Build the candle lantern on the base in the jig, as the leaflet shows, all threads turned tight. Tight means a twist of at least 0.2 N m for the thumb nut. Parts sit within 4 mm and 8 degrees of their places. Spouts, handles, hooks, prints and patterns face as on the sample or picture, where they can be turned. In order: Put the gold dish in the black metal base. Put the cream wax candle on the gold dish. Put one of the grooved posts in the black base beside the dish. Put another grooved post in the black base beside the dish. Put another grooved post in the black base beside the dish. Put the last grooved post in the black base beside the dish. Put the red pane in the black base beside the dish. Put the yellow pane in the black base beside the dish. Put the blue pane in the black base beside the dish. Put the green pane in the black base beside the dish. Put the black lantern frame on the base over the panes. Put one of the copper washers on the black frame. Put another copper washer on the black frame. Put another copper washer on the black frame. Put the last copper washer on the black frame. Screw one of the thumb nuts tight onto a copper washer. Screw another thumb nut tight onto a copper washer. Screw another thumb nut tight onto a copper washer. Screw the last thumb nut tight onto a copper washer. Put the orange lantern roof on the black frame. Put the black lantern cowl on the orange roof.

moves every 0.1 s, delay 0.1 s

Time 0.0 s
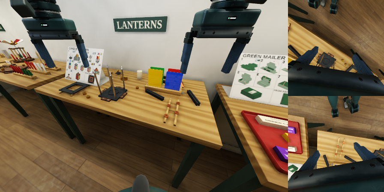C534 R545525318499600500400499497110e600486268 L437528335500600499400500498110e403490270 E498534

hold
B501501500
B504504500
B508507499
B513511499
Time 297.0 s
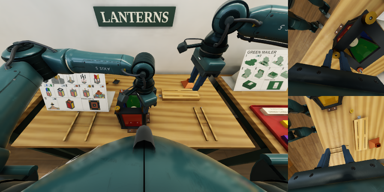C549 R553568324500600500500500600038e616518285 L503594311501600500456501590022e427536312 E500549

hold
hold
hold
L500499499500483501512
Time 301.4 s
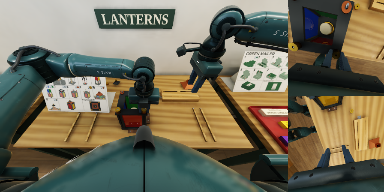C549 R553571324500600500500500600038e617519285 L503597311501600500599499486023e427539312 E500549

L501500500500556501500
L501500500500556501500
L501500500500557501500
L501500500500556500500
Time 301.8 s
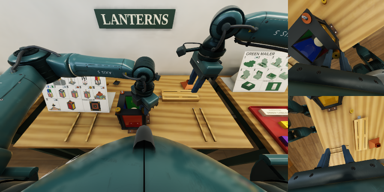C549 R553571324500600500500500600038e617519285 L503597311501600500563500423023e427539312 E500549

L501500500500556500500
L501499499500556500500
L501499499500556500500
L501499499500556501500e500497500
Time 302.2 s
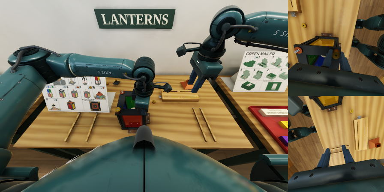C549 R553571324500600500500500600038e617519285 L503597311500600500473500404023e427539312 E500549

L501499499500557501500
L501499499499557501500
L501499499499556500500
L501499499500556500500
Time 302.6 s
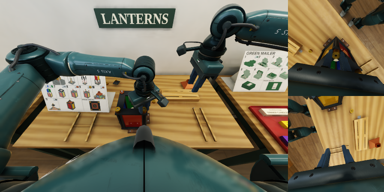C549 R553570324500600500500500600038e617519285 L503596311500600500410500457023e427538312 E500549

L501499499500556501500e501497501
L501499499500556501500
L501499499500557501500
L500499499500556501500
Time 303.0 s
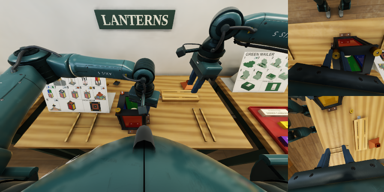C549 R553572325500600500500500600038e617520285 L503598311501600501408500539023e427539312 E500549

L500499499500555501500
L500499499500549501500
L500499499500540501500
L501499499500524501500
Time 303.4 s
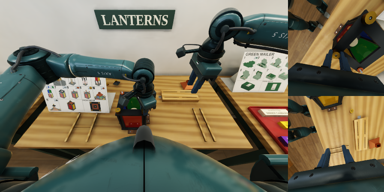C549 R553572324500600500500500600038e617520285 L503598311501600500465500594022e427539312 E500549

hold
L500499499500501500500
hold
L500499499500497500512
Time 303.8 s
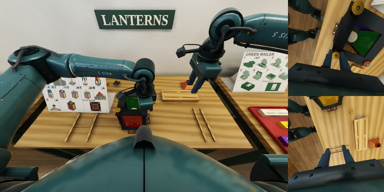C549 R553572324500600500500500600038e617520285 L503598311501600500485500599022e427539312 E500549

L500499499500483500500
L500500500500467500500
L500500501500455499500
L500500501500448499500
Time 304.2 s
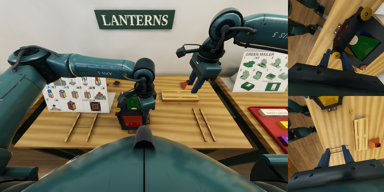C549 R553572325500600500500500600038e617520286 L503598311500600500461500592034e427539312 E500549

L500500500500445499500
L500500500500444500500
L500500500500443500500
L500500500500444499500
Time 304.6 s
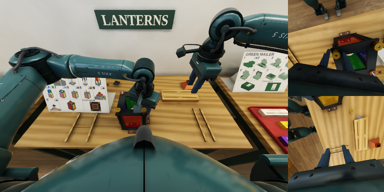C549 R553572324500600500500500600038e617520286 L503598311501600500406501535034e427540312 E500549

L500501500501444499500
L500501500500444499500
L500500500500444499500
L500500500500444500500
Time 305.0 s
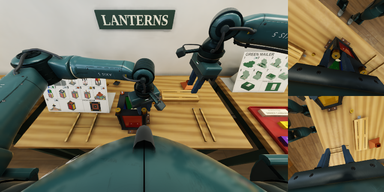C549 R553572324500600500500500600038e617520286 L503598311501600500412501452034e427541312 E500549

L500500500500444500500
L500500500500444499500e501498500
L500500500501444499500
L500500500501444499500
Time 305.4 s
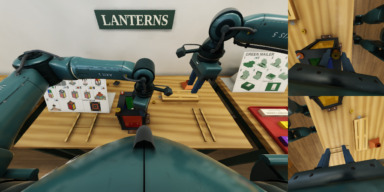C549 R553572324500600500500500600038e617520286 L503598311501600500478500402034e427541312 E500549

L500500500500444499500
L500500500500444499500
L500500500500444499500
L500500500500444500500
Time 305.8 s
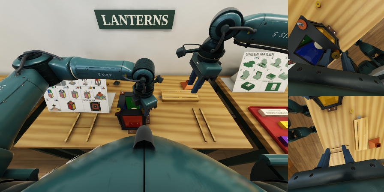C549 R553572324500600500500500600038e617520285 L503598311501600501559500419034e427542312 E500549

L500500500500444500500
L500500500500444499500
L500500500500444499500
L500500500500444499500
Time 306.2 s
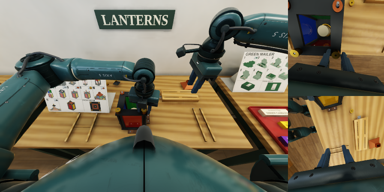C549 R553572324500600500500500600038e617520285 L503598311500600501598500481034e427543312 E500549

L500500500500444499500
L500500500500445500500
L500500500500451500500
L500500500500460500500
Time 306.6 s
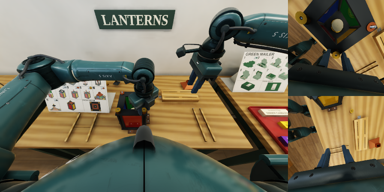C549 R553572324500600500500500600038e617520286 L503598311501600500573499569034e427545312 E500549

L500500500500477500500
hold
hold
hold
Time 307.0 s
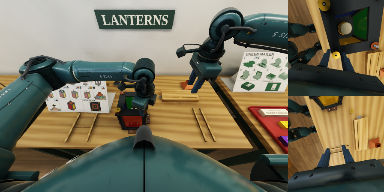C549 R553572324500600500500500600038e617520285 L503598311500600500542499591034e427546312 E500549

L500500499500517500466
L500500499500534500500
L500500500500545500500
L500500500499552501500
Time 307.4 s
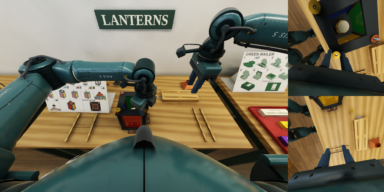C549 R553572324500600500500500600038e617520285 L503598311501600500557499582028e427545312 E500549

L500500500500556501500e500493500
L500500500500556501500
L500500500500556501500
L500500500500556501500
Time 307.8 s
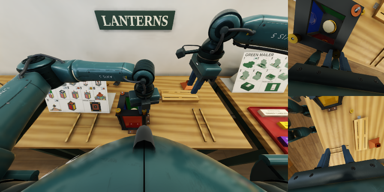C549 R553573325500600500500500600038e617520286 L503599311501600500600499507022e427544312 E500549

L501500500500556501500
L501500500500556502500
L501500500500556502500
L501500500500556502500
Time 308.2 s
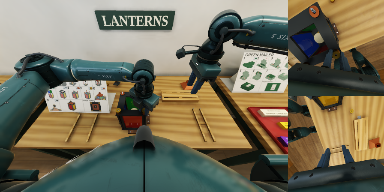C549 R553573324500600500500500600038e617520286 L503599311501600500571499430022e427543312 E500549

L501500500500556501500
L501500500500556501500
L502500500500556501500
L502500499500556501500
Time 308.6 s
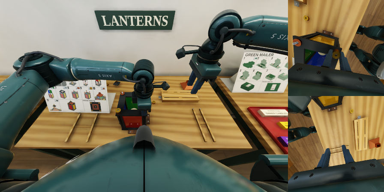C549 R553573324500600500500500600038e617520286 L502599311501600500494500400022e427542312 E500549

L502500499500556501500
L501500499500556501500
L501500499500556501500
L501500499500556501500
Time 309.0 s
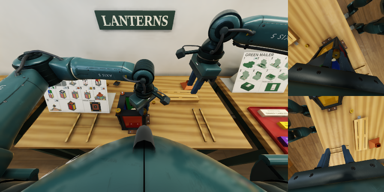C549 R553573324500600500500500600038e617520285 L503599311501600500421501438022e427542312 E500549

L501500499500556501500
L501500498500556501500
L501500498500557502500
L500499498500557502500
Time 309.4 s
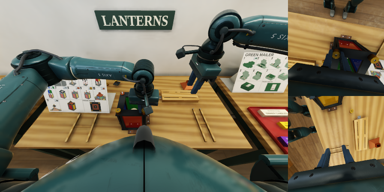C549 R553573324500600500500500600038e617520285 L503599311501600500402501518022e427541312 E500549

L500499499500556502500
L500499499500555502500
L500499499500549501500
L500499499501540501500
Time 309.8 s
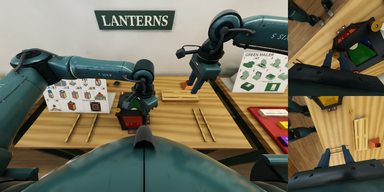C549 R553573324500600500500500600038e617520285 L503599311501600500449501586022e427540312 E500549

L499499499501523501500
L499499499501508501500
hold
hold
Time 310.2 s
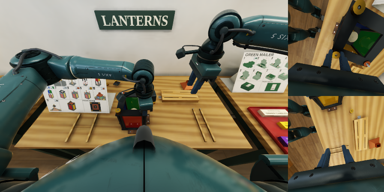C549 R553573324500600500500500600038e617520285 L503599311502600500484500599022e427540312 E500549

R500497499 L500500500500500500500
hold
R500499500
hold
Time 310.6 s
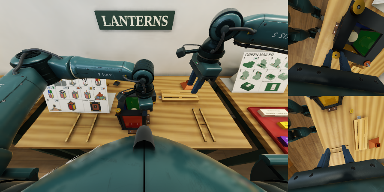C549 R553572324500600500500500600038e617520285 L503599311502600500485500599022e427540312 E500549

L500499499500498500512
L499497499501486501500
L499497500500470501500
L500499500500456500500
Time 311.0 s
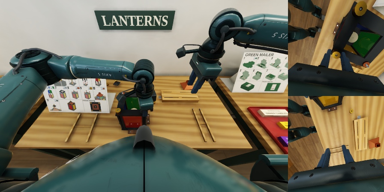C549 R553572324500600500500500600038e617520285 L503598311501600500476500597034e427540312 E500549

L500500500500448500500
L500500500499445500500
L500500500499443499500
L500501500500443499500
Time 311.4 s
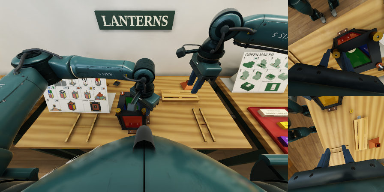C549 R553572324500600500500500600038e617520286 L503598311500600500417501556034e427541312 E500549

L500500500500443500500
L501500500499443500500
L501500500500443499500
L500500500500444499500
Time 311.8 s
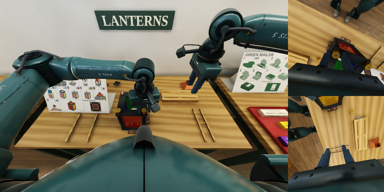C549 R553572324500600500500500600038e617520286 L503598311501600499404501473034e427542312 E500549

L500500500500444500500
L500500500499443500500
L500500500499443499500
L500500500500443499500e498498500
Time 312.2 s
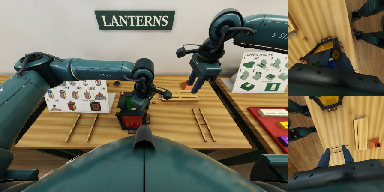C549 R553572324500600500500500600038e617520286 L503598311502600499458500409034e427543312 E500549

L500500500500443500500
L500500500499443500500
L500500500500443500500
L500500500500443500500
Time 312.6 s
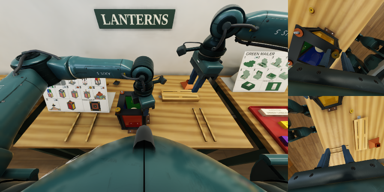C549 R553571324500600500500500600038e617519285 L503596311503600500541498409034e426542312 E500549

L500500500500443499500
L500500500500443499500
L500500500499444500500
L500500500499450500500
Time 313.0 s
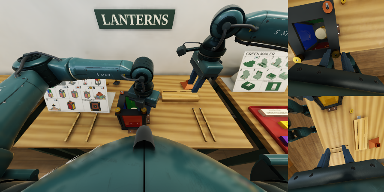C549 R553571324500600500500500600038e617519285 L503597311503600501596498473034e426543311 E500549

L500500500500457500500
L500500500500472500500
hold
hold
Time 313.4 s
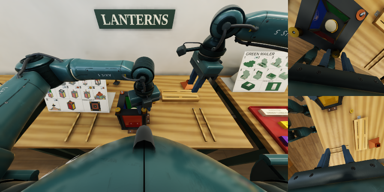C549 R553571324500600500500500600038e617519285 L503597311502600501594498534034e427544312 E500549

hold
hold
L500501500
L500502500
L500502500
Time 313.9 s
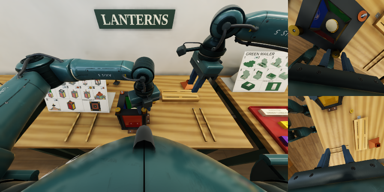C549 R553571324500600500500500600038e617519285 L503597311502600501594498535034e427544312 E500549

hold
hold
L500503500500515500466
L500503500500531500500
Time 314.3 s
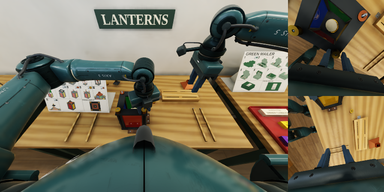C549 R553571324500600500500500600038e617519285 L503597311502600501594498535034e427544312 E500549

L500501500501542501500
L500499500501549500500
L501499500500552500500
L501499500501552501500
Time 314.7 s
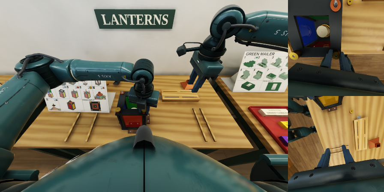C549 R553571324500600500500500600038e617519285 L503598311502600501597498476022e426544311 E500549

L501499500501552501500
L501499500501552501500
L501499500501552501500
L501499500501552501500
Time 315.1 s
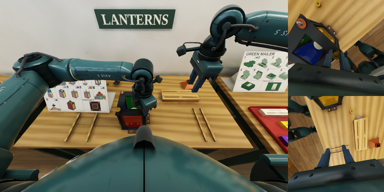C549 R553571324500600500500500600038e617519285 L503598311503600500543499410022e426543311 E500549

L501499500501552501500
L501499500502552501500
L501499499502553501500
L501499499502553501500
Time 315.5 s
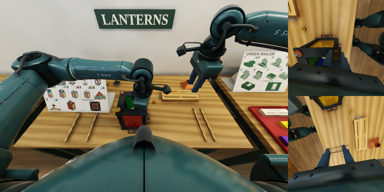C549 R553571324500600500500500600038e617519285 L503598311502600500476500403022e426542311 E500549

L501499499502552501500
L501499499501551501500
L501499499501545501500e502493501
L501499499501539500500
